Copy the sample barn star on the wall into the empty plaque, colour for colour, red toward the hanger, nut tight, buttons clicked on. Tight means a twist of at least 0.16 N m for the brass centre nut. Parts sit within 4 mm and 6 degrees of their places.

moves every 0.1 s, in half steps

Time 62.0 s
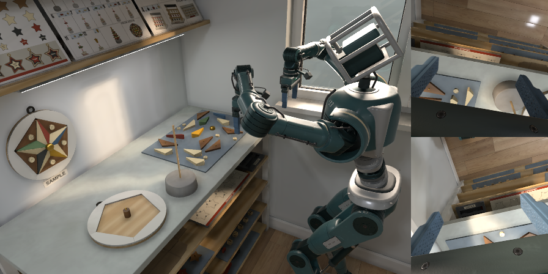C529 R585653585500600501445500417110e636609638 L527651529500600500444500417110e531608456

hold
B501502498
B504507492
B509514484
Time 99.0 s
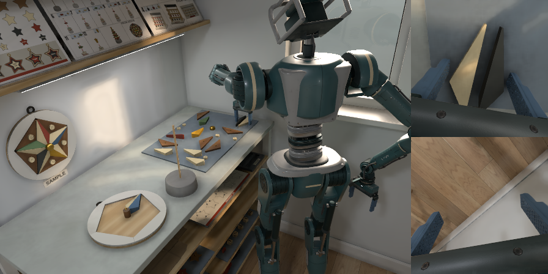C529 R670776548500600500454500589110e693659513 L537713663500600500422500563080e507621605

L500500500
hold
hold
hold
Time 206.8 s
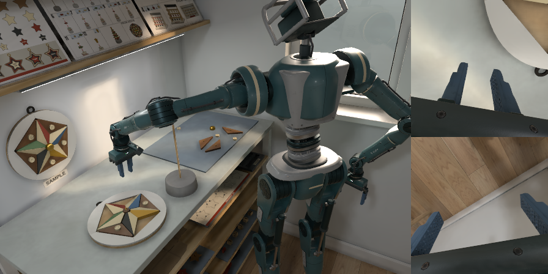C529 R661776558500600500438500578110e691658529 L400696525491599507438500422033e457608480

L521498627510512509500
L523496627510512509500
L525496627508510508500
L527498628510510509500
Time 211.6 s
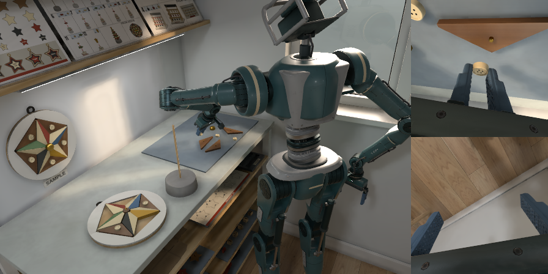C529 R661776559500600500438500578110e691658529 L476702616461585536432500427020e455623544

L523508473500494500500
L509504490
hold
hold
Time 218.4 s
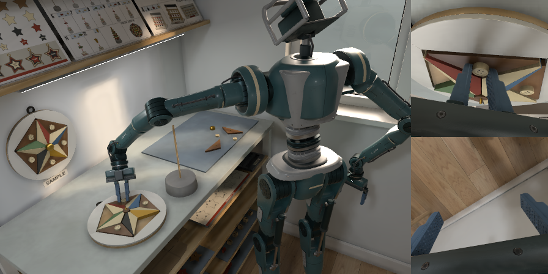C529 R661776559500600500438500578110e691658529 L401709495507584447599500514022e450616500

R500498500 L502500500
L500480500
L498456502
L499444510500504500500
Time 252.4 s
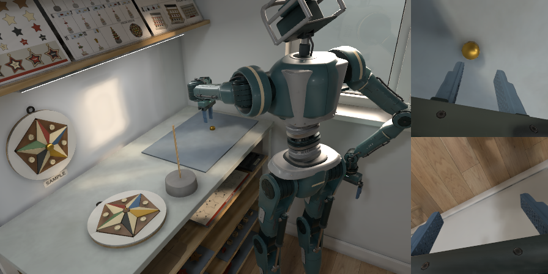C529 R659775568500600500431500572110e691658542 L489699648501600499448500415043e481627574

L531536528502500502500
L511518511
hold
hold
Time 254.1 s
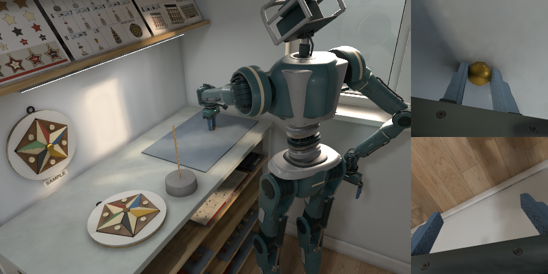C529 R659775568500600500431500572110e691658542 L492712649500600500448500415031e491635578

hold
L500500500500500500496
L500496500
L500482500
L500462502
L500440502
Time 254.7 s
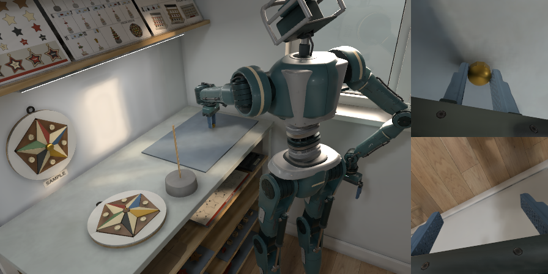C529 R659775568500600500431500572110e691658542 L492707649500600500448500415031e489633577

L496428498500498500500e466460492
L483438485500492500500e457462482
L468458468500482500500
L445464449500468500500
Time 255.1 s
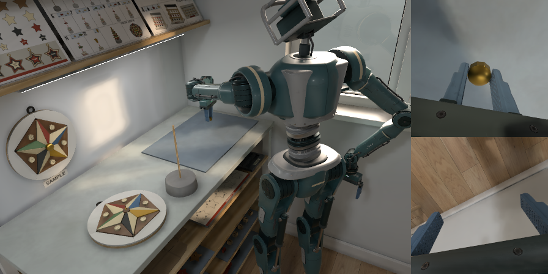C529 R659775568500600500431500572110e691658542 L487695645499600501456500410031e480626573

L425460432500458500500
L414456421500454498500
L414458419498452498500e432472418
L416460418498450500500e442470417
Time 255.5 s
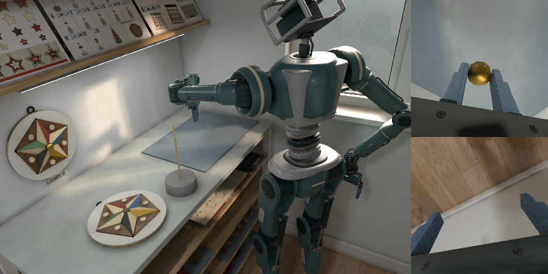C529 R659775568500600500431500572110e691658542 L471687630500600501485501401031e463621556

L420466414498450500500e448476411
L427474406500450500500
L433482398500448500500
L437486397498446500500
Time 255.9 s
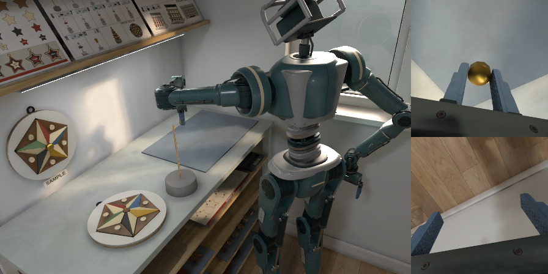C529 R659775568500600500431500572110e691658542 L454681607499600501529501404031e453617535

L437490393498446500500
L440492391500446500500
L442496391500446500500
L446500389498446500500
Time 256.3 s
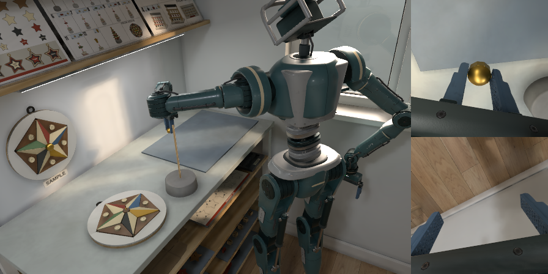C529 R659775568500600500431500572110e691658542 L441680583499600500565501424031e450615512

L452504387498446500500
L454504385500446500500
L454504385500446500500
L456508384500448500500
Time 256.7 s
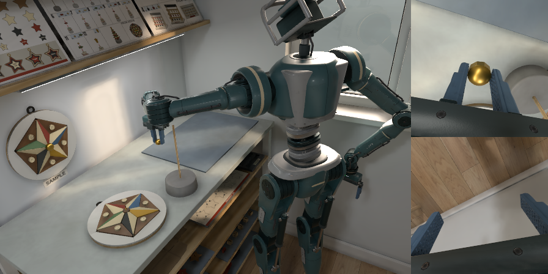C529 R659775568500600500431500572110e691658542 L431681558499600500590501456031e453612491

L458512384500448500500
L460514384498446500500
L464516384498446500500e534486432
L464516382500448500500e537490438
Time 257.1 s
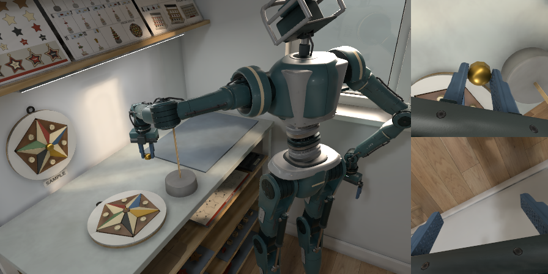C529 R659775568500600500431500572110e691658542 L424684536500600499599500490031e460608475

L464518382500448500500
L468520382498448502500
L470522382498448502500
L472522382500448500500
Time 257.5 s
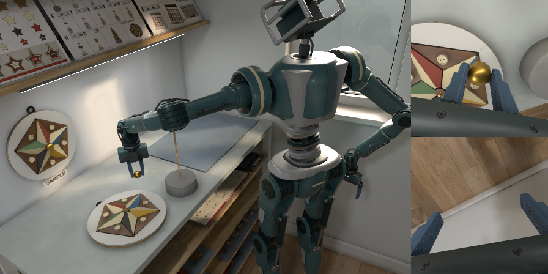C529 R659775568500600500431500572110e691658542 L416689507500600499594500534031e468605464

L474524383500448500500e524500471
L474526383500450502500e521506475
L476524391500454502500
L482516415498464500500
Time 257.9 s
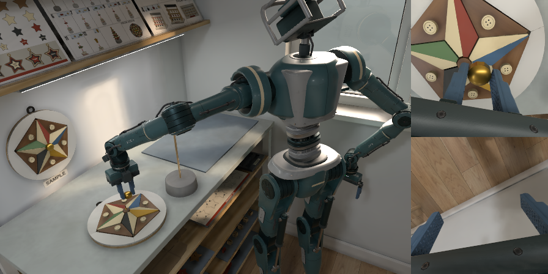C529 R659775568500600500431500572110e691658542 L411695483500600500576500565031e472605459

L489510443498476500500
L493504474500488502500
hold
L500500500
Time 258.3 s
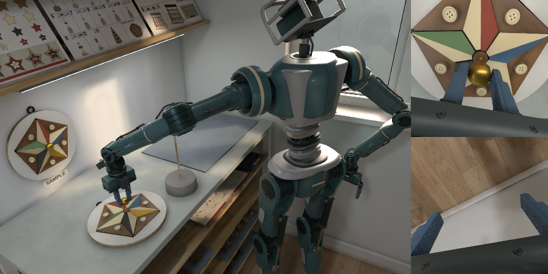C529 R659775568500600500431500572110e691658542 L409696478500600500570500571031e473605459

hold
L500502500
L498518504
L496534506
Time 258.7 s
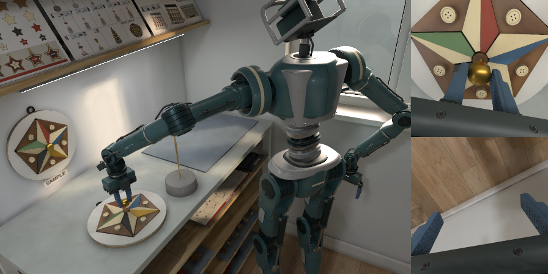C529 R659775568500600500431500572110e691658542 L409699478500600500570501571031e472606459

L496532504
L498520502
L500510500
L500508500
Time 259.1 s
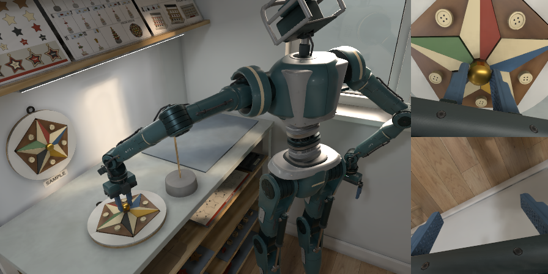C529 R659775568500600500431500572110e691658542 L409703478500600500570501571031e470608462

L500508500
L500506500
L500504500
L500504500
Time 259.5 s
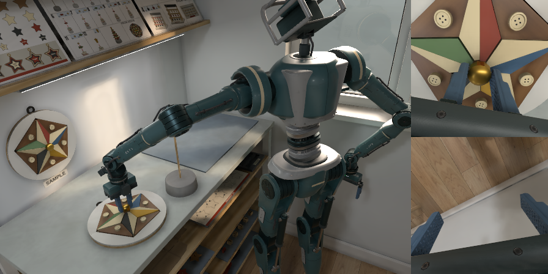C529 R659775568500600500431500572110e691658542 L409704478500600500570500571031e469608462

hold
hold
L500504500500548498500
L500504500498596498500e502512494
L500504500498614498500
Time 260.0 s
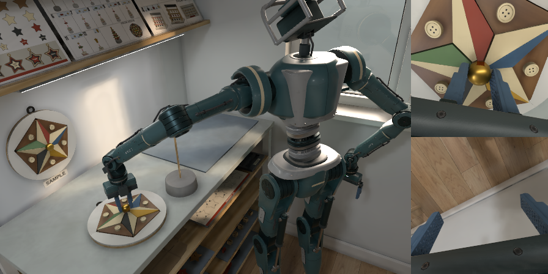C529 R659775568500600500431500572110e691658542 L409704478500600499590500543031e469609462

L500504500500616498500
L500504498500616498500
L500504498500618498500
L500504498500618498500e506512496
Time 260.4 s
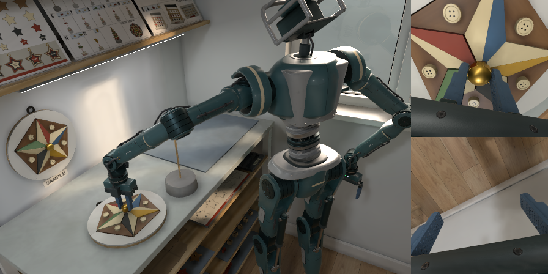C529 R659775568500600500431500572110e691658542 L409704479500600500592500460031e470610461

L498502498500616500500
L498502498500616500500
L498502498498616498500
L498502498498618498500e500510500
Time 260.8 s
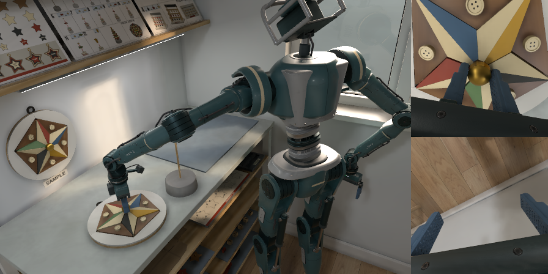C529 R659775568500600500431500572110e691658542 L409704478499600501539501408031e471612460

L498502498498616500500
L498502498498616500500
L500502498498616498505
L498502498498616498500e502510500
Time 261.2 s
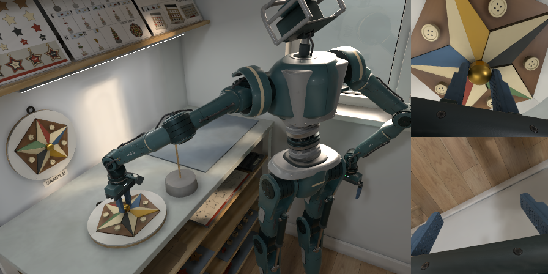C529 R659775568500600500431500572110e691658542 L409704479500600501446501416030e472613460

L498502498498616500500
L498502498500616500500
L498502498498616500500
L498500498498616500500e502508498
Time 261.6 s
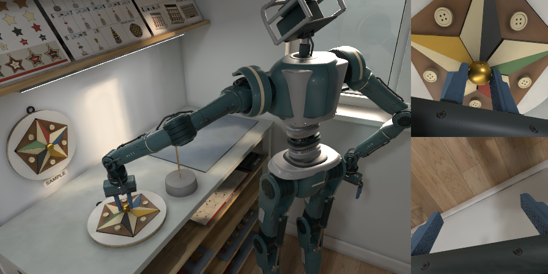C529 R659775568500600500431500572110e691658542 L409705479500600501401500487030e472615459

L498500498498616500500
L498500498500614498500
L498500498500616498500
L498500500498616500500
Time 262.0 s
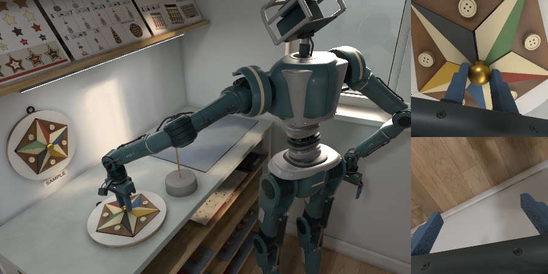C529 R659775568500600500431500572110e691658542 L409705478501600500426500567030e472616459

L498500500498616500500e504508498
L498500500500616498500
L498500500500608498500
L498500500500568500500
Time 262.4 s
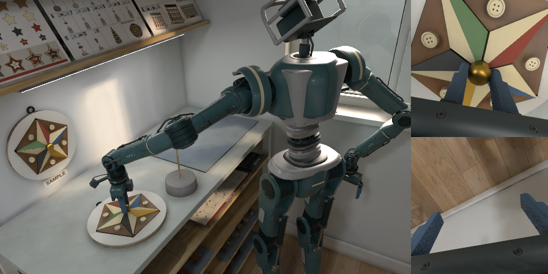C529 R659775568500600500431500572110e691658542 L409705478501600500501500600030e473617459

L500500500500524500500
hold
hold
L500500500500500500510
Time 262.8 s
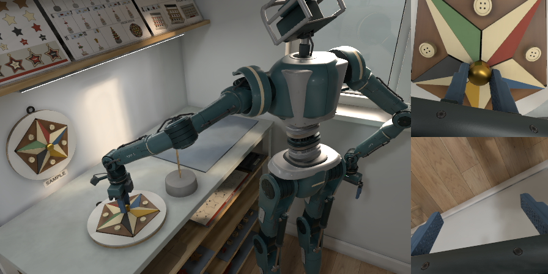C529 R659775568500600500431500572110e691658542 L409705478500600500512500599030e473617459

hold
hold
hold
L500500500500474500500
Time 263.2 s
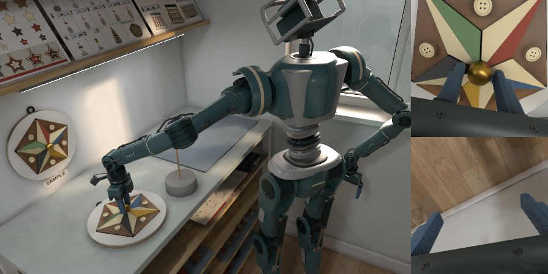C529 R659775568500600500431500572110e691658542 L409705478500600500512500599040e473617459

L500500500500430502500
L500502500500398502500
L500502502500388500500e500502502
L498500502500388500500
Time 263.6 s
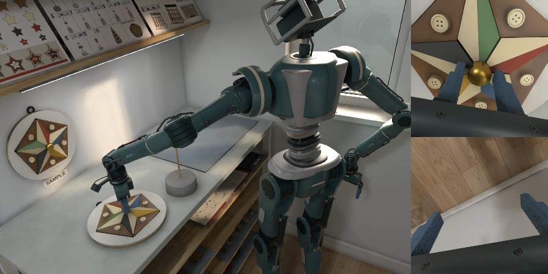C529 R659775568500600500431500572110e691658542 L409705479501600500449500586040e472616459

L500500500500388502500
L500500498500386502500
L500500500502386502500
L500500500502388502500
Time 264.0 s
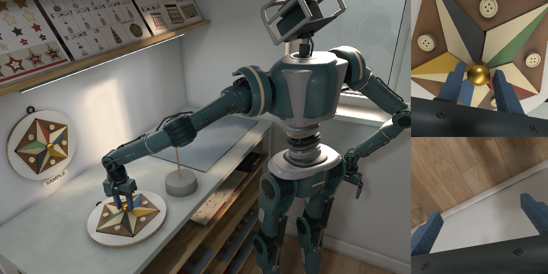C529 R659775568500600500431500572110e691658542 L409705478500600500402500518040e472615459

L500500500500388502500e500500500
L500500500500388500500
L500500500502386500500
L500500500500388502500
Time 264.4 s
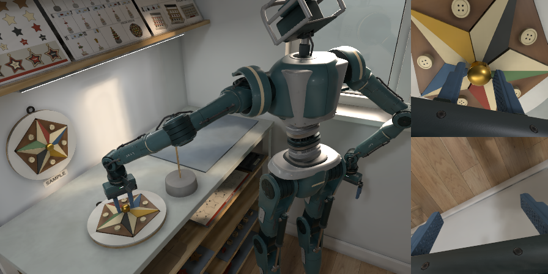C529 R659775568500600500431500572110e691658542 L409705478500600501421501439040e472614460

L500500500500388502500
L500500502502388502500
L500500500502386502500e500498500
L500500500500386500500
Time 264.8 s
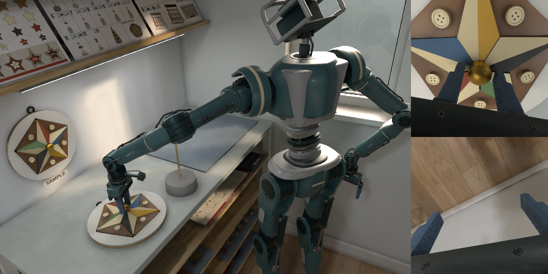C529 R659775568500600500431500572110e691658542 L408705479499600500494500400040e471613460

L502500498500388500500
L500500500500388502500
L500500500502386502500e500498500
L500500500502386502500
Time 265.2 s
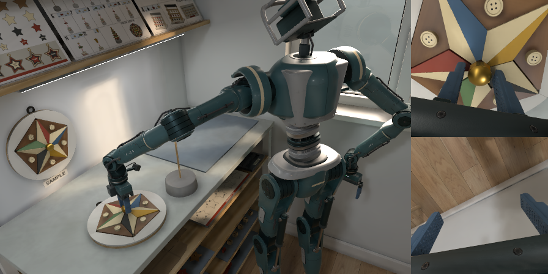C529 R659775568500600500431500572110e691658542 L409705478499600500562500422040e471611461

L500502498500386500500
L500500500500388500500
L500500500500388502500
L502500502500388502500e498494502
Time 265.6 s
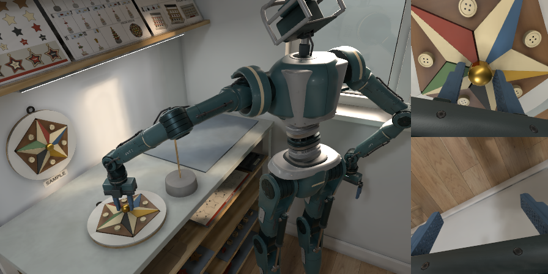C529 R659775568500600500431500572110e691658542 L408705478500600499600500495040e470610462

L502500502500386502500
L500500500500412502496
L500500500500458500500
L500500500502488500496
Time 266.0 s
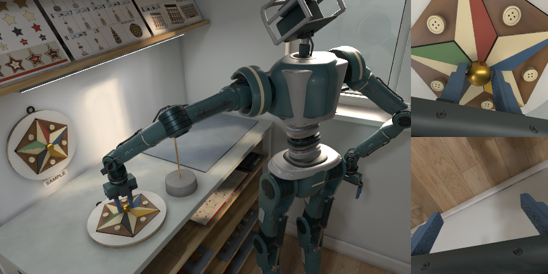C529 R659775568500600500431500572110e691658542 L409705478500600499579500562036e469609462

hold
L500500498500502500496
L500500500
L500500500500500500496
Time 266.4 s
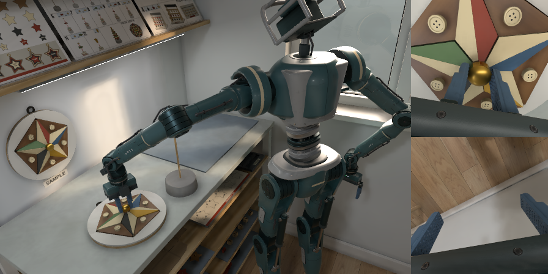C529 R659775568500600500431500572110e691658542 L409705478500600500578500562030e469609462

L500500500500500500500
L500500500500500500496
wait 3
L500500500500548500500
L500500500500594500500
L500500500498612500500e504510492
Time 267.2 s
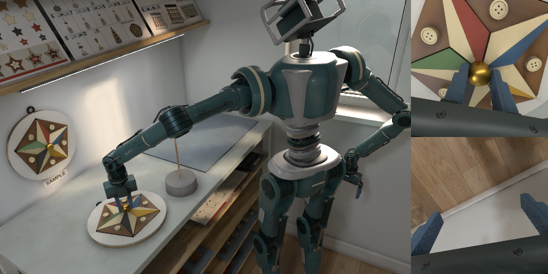C529 R659775568500600500431500572110e691658542 L409705478500600500595500532030e469609462

L500500500498612498500
L500500500500612498500
L500500500500612498500
L500500500500614498500e506512496
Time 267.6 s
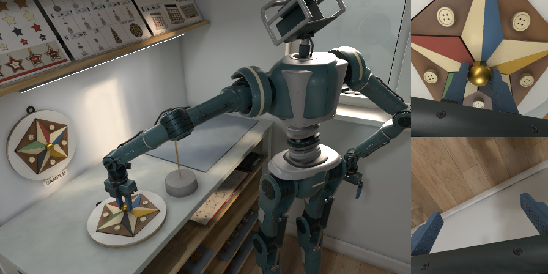C529 R659775568500600500431500572110e691658542 L409705478499600500592501460030e470611461

L500500500498614498500
L500500500498612498500
L500500500498612498500
L500500500500612498500
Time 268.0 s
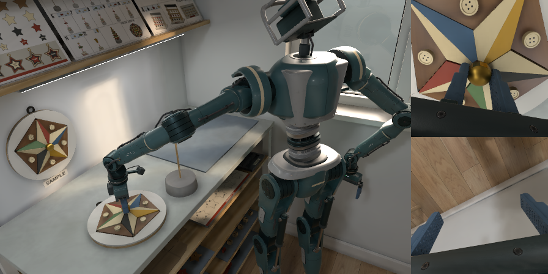C529 R659775568500600500431500572110e691658542 L409705478499600500521500402030e471612460

L500500500498614498500e504508498
L498500500498614498500
L498500500498612498500
L498500500500612500500
